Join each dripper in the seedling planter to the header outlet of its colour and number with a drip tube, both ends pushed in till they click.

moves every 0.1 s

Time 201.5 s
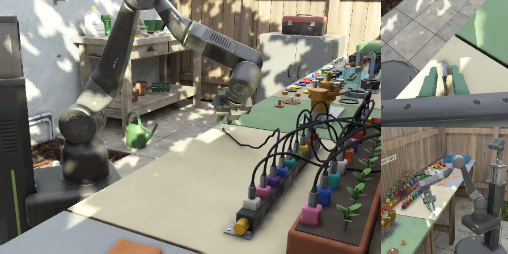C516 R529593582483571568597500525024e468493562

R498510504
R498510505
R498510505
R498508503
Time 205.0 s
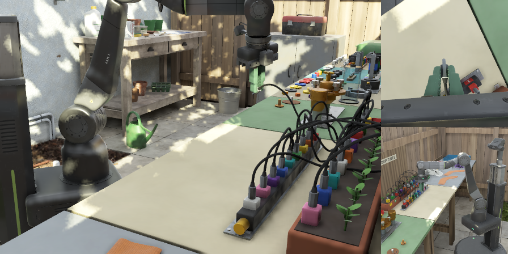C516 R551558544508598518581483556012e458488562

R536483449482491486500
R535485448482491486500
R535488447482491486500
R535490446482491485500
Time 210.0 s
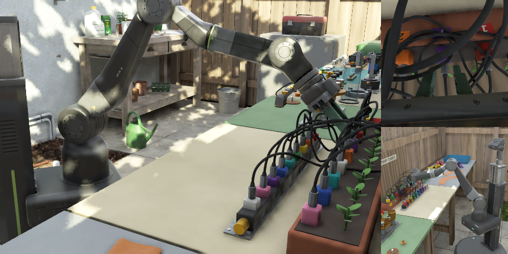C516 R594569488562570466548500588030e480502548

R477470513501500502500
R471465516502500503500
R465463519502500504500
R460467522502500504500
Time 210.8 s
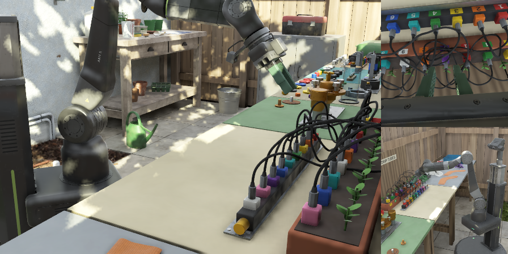C516 R564551505555578470548500588030e449485559

R447502529503500505500
R449497528503500505500
R456492524503500505500
R465490520502500505500
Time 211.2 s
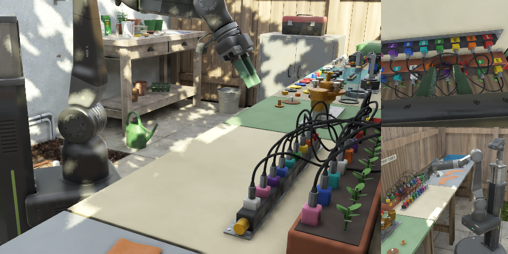C516 R541549517548584474548500588030e430481565

R475492514502500503500
R484494509501500502500
R492497504
hold
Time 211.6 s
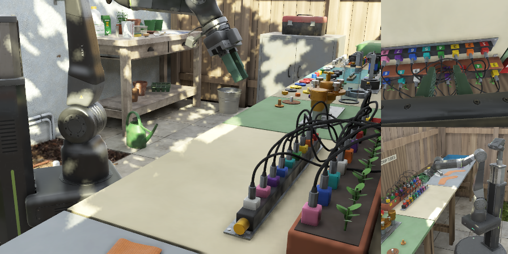C516 R535547520546585475548500588030e423481566

hold
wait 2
R500499501500500500540
R500499501500500500540
R500500500500500500540
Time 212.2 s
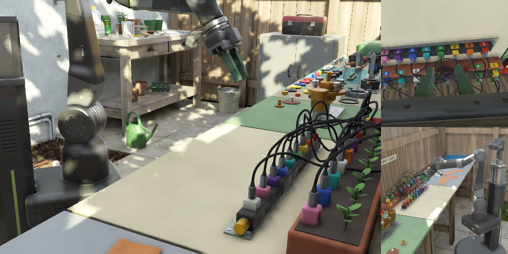C516 R535547520546585475548500588045e423481566

R499500500500500500540
R499499500500500500540
R499499501500500500540
hold
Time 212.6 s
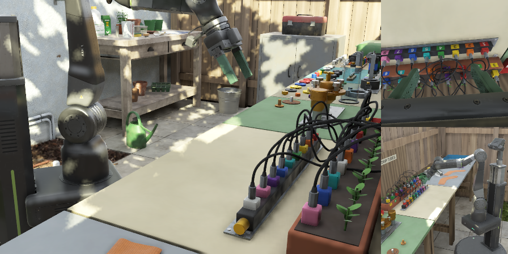C516 R535547520546585475548500588100e423481566

hold
hold
hold
hold
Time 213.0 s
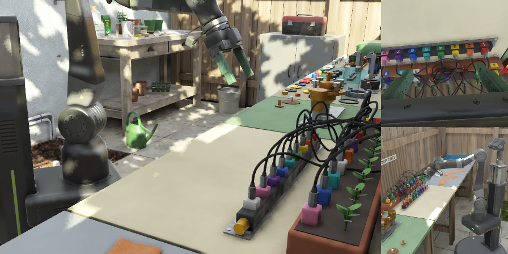C516 R535547520546585475548500588110e423481566

hold
hold
hold
hold
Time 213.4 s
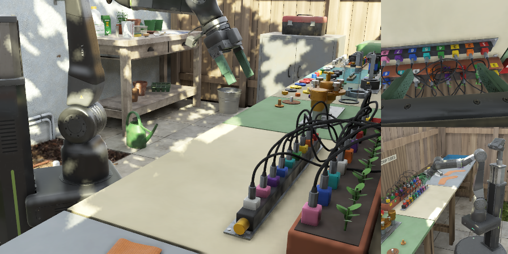C516 R535547520546585475548500588110e423481566

done
